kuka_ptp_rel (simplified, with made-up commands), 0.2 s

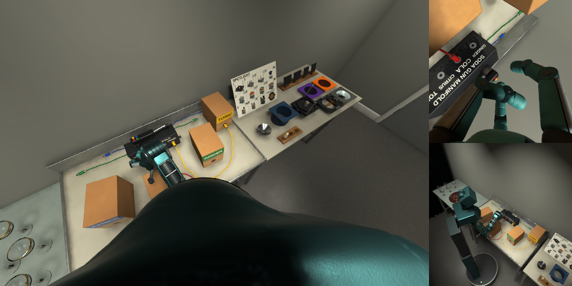R joints -26 10 114 10 -108 -28, 467 279 1062, 44 72 -53, 28 44 85, 40, tips 0 30 107, 24 14 152, -24 14 153. Torso joints 827. Base. Camera 106 -15 1705, 50 -10 -86, -20 -98 0

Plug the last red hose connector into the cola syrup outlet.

PTP_REL {A1 0.67, A2 0.61, A3 -1.30, A4 0.37, A5 0.35, A6 -0.54}
GRIP(39.9)
SET_base({forward -46.6, left -1.0, turn_left 2.80})
